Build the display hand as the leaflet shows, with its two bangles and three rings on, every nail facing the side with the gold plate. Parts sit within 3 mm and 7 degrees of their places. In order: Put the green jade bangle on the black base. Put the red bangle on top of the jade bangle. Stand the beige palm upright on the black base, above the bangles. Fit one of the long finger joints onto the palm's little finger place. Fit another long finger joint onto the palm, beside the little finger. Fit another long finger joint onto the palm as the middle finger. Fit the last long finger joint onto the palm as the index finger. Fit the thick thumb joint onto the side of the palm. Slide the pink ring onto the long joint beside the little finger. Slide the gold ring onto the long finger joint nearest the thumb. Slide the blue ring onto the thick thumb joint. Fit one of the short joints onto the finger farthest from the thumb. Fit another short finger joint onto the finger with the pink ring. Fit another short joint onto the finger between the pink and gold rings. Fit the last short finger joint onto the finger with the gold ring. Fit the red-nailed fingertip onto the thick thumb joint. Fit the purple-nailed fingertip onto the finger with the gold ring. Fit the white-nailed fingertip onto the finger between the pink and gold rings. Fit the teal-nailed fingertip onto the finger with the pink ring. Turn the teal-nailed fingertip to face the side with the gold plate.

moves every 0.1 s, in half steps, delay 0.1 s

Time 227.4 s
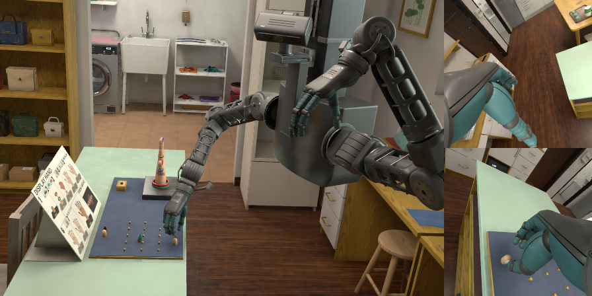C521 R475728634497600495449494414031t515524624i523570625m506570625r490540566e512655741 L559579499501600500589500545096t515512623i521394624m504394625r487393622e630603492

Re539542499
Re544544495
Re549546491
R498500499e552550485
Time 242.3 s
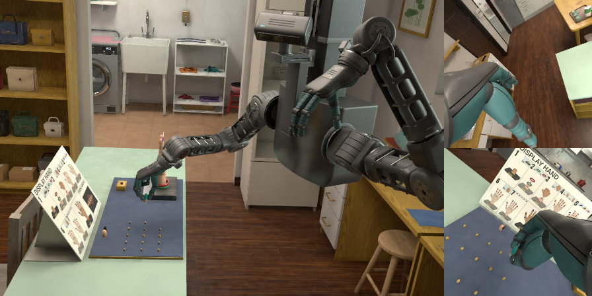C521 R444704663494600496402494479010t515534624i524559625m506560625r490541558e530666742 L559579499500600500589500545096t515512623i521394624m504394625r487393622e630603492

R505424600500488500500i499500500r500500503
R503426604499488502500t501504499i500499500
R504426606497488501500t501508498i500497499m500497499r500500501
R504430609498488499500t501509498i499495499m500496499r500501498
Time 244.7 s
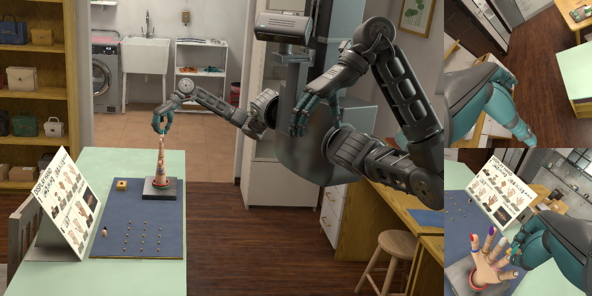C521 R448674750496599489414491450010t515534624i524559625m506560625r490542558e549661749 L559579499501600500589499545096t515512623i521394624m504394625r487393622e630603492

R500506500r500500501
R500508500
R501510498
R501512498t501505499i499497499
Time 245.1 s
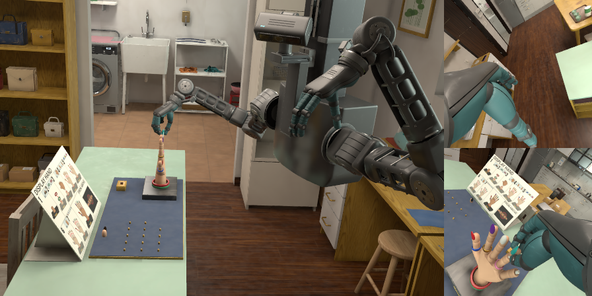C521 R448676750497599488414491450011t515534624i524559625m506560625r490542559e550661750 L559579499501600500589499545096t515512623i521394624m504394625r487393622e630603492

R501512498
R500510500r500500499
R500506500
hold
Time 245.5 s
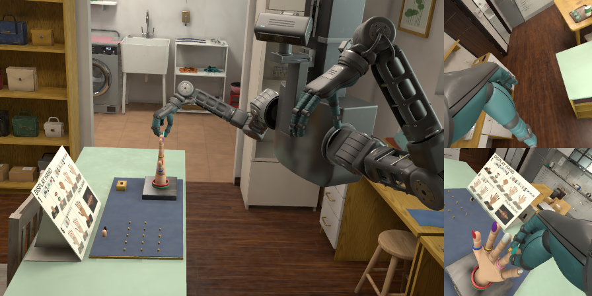C521 R448678750497599488414491450010t515534624i524559625m506560625r490542559e550661749 L559579499501600500589500545096t515512623i521394624m504394625r487393622e630603492

hold
Rt500502500i500499500m500499500
Rt500499500i500499500m500499500
Rt500498500i500502500m500502500
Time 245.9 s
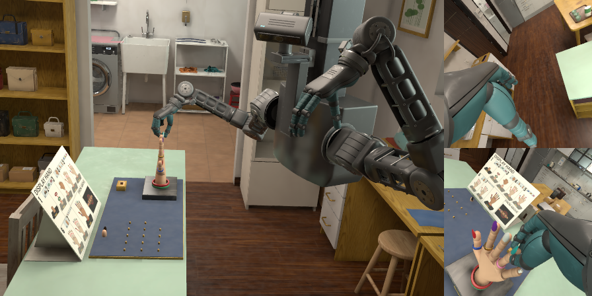C521 R448678750497599488414491450011t515533625i524559625m506560625r490542558e550661749 L559579499501600500589500545096t515512623i521394624m504394625r487393622e630603492

Rt500496500i500504500m500504500
Rt500491500i500510500m500510500r500499502
Rr500499505
Rt500495500m500505500r500499506
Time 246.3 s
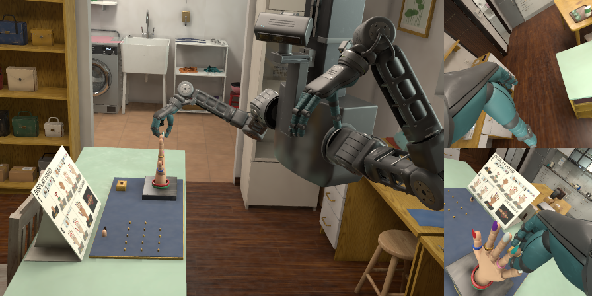C521 R448678750497599488414491450028t515525625i524568625m506568625r490541561e550661749 L559579499501600500589499545096t515512623i521394624m504394625r487393622e630603492

hold
Rr500500503
hold
R498500499501508498500
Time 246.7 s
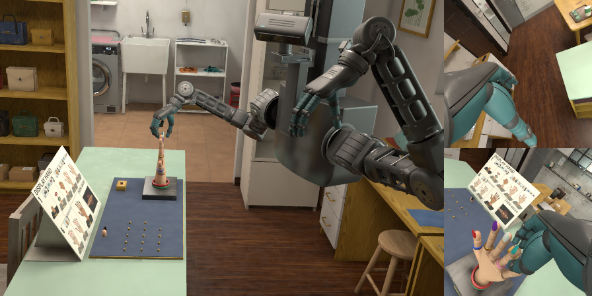C521 R448678750497599488414491450031t515524625i524569625m506570625r490540566e550661749 L559579499501600500589500545096t515512623i521394624m504394625r487393622e630603492

R498500499501522498500
R501500498501538498500
R503500499502548497500
R500500500502554497500
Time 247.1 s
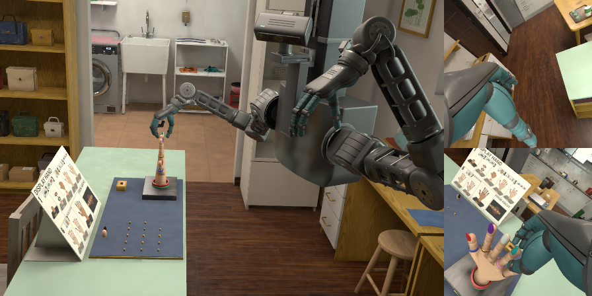C521 R448678750496599490404494473031t515524625i524569625m506570625r490540566e554663748 L559579499501600500589499545096t515512623i521394624m504394625r487393622e630603492

R498500499501556498500
R499500497499554497500
R499498497500554496500
R500498500502550497500
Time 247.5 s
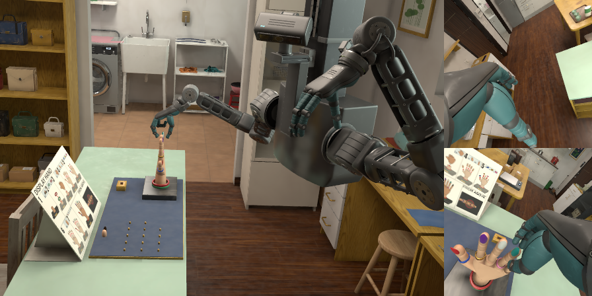C521 R448678749495600492401496514031t515524625i524569625m506570625r490540566e557665747 L559579499501600500589499545096t515512623i521394624m504394625r487393622e630603492

R500500500501540498500e501496503
R500500500501526498500
R499500502501512498500
hold
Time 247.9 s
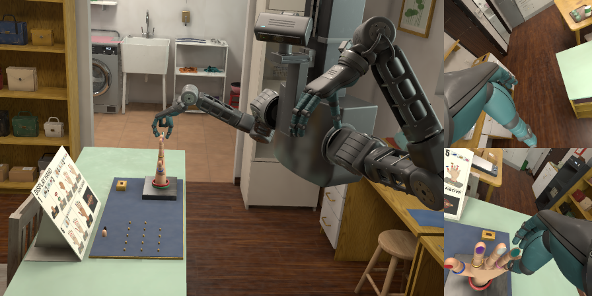C521 R448678750495600494406497534031t515524625i524569625m506570625r490540566e557664747 L559579499501600500589499545096t515512623i521394624m504394625r487393622e630603492

hold
hold
Rt500506500i500490500m500490500
hold
Rt500506500i500495500m500495500
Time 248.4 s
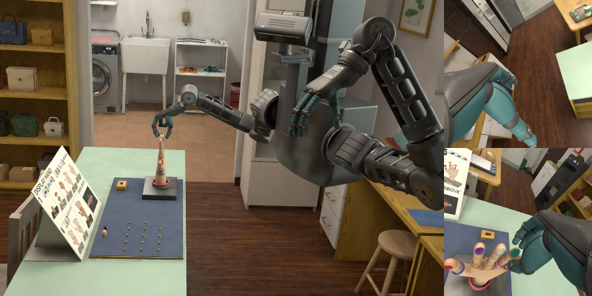C521 R448678750495600494406498534019t515528625i524562626m506562625r490540566e557664747 L559579499501600500589500545096t515512623i521394624m504394625r487393622e630603492

Rt500505500i500497500m500497500
Rt500505500
Rt500504499i499497499m500497499
R500500500500492500500t501507497i499495498m500496498r500500498
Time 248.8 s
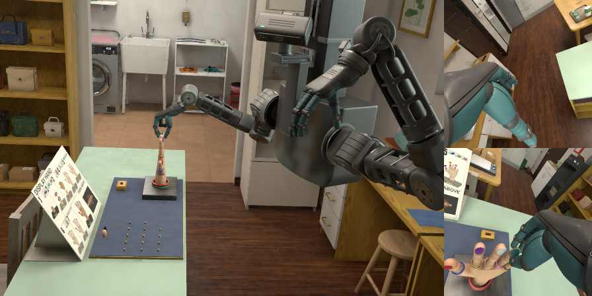C521 R448678750495600494406498534013t515532625i524560626m506560626r490540566e557664747 L559579499501600500589500545096t515512623i521394624m504394625r487393622e630603492

R500500500501478503500t500505498i499496499m500497499r500500497
R500500500501466503500r500500497
R500502500500460504500t501507498i499496499m500497499r500500497
R500500500500458504500t501508498i499495499r500500497
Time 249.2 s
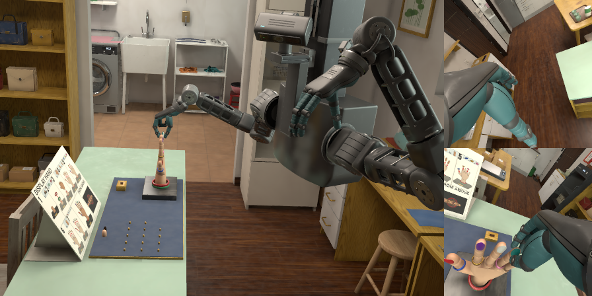C521 R448678749495600494401496516011t515533624i524559625m507559625r490540563e558664747 L559579499501600500589499545096t515512623i521394624m504394625r487393622e630603492

R500502500500458504500m499496499r500500497
R499502502499458502500t501509498r500500497
R499502502499458502500t501508498r500501497
R500502500500458504500t501507498m500498499
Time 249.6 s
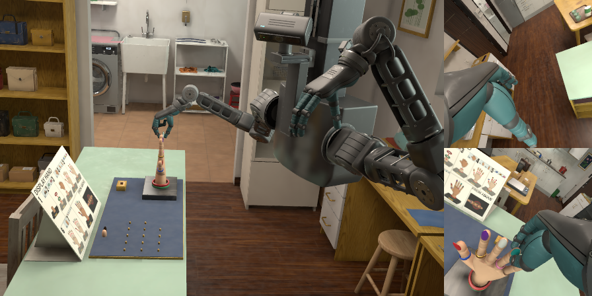C521 R447678750495600492401494485010t515533624i523559626m506558625r490541559e556663748 L559579499501600500589500545096t515512623i521394624m504394625r487393622e630603492

R501502498500458504500t501505499i500497499r500501499
R500502500501460503500t500504499m500499499
R500502500501464503500t500503499r500500501
R500502500499476502500i499498499r500500502
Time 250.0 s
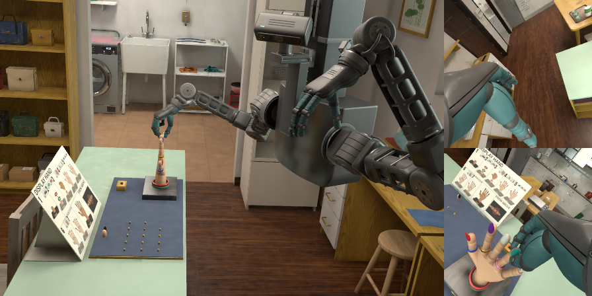C521 R447678750494599490411491456011t515532624i524559626m506558625r490542557e552662749 L559579499501600500589499545096t515512623i521394624m504394625r487393622e630603492

R500502500500488500500m500499500r500500503
Rt500506499i499497499
R500502500500500500500t501508498i500496499m500498499r499500500
Rt501509498m500497499r500501498
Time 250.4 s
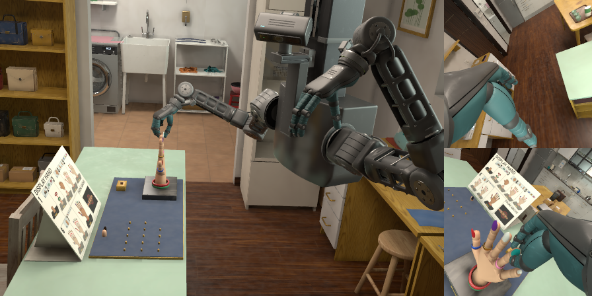C521 R447678750495599490415490449011t515533624i523559625m506558625r490542560e551661749 L559579499501600500589500545096t515512623i521394624m504394625r487393622e630603492

Rt500504499i500498499m500498499r500500499
Rt500499500i499500500m500500501r501500501
Rt500497500i499502500m500502500
Rt500495500i500504500m500505500r500500501
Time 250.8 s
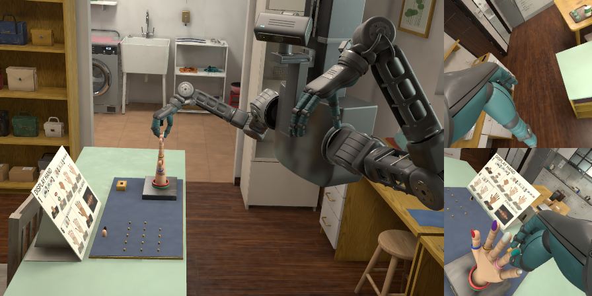C521 R447678750495599490415490449014t515531624i523560626m506559625r491542560e551661749 L559579499501600500589500545096t515512623i521394624m504394625r487393622e630603492

Rt500491500i500510500m500511500r500499502
Rt500494500r500499504
Rr500499504
Rr500499503
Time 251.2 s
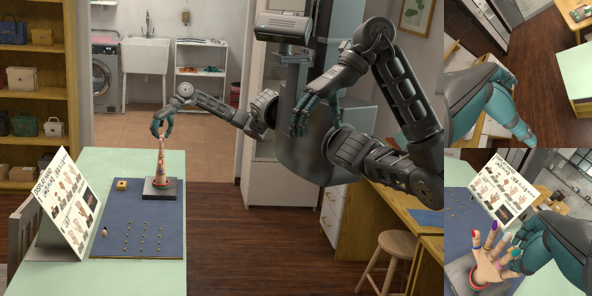C521 R447679750495599490415490449030t515524624i524569626m506569625r490541564e551661749 L559579499501600500589499545096t515512623i521394624m504394625r487393622e630603492

R500492500r500500502
R502480501
R499462502
R496442502500498500500e486474515
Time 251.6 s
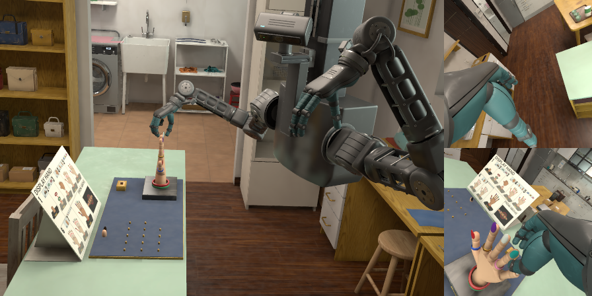C521 R447673750495599489415490449031t515524624i524570626m506570625r490541566e550660750 L559579499501600500589499545096t515512623i521394624m504394625r487393622e630603492

R488436478500494500500
R475452439503488499500
R464484407503486499500
R460522394500484500500
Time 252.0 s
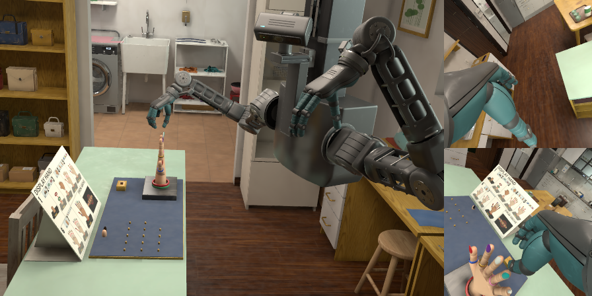C521 R442665738496599491419491442031t515524624i524570626m506570625r490541566e544655752 L559579499501600500589499545096t515512623i521394624m504394625r487393622e630603492

R462550395499482502500
R464564399502482501500e475494498
R465568402502480501500e469490500
R466572405501480503500e462486500
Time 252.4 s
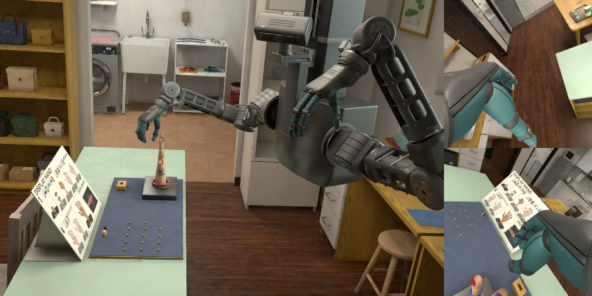C521 R435677716497600491427492432031t515524624i524570626m506570625r490541566e537654752 L559579499501600500589499545096t515512623i521394624m504394625r487393622e630603492

R466574405501480503500e454486497
R465572402502478501500
R466566405502478501500
R467556413501480503500
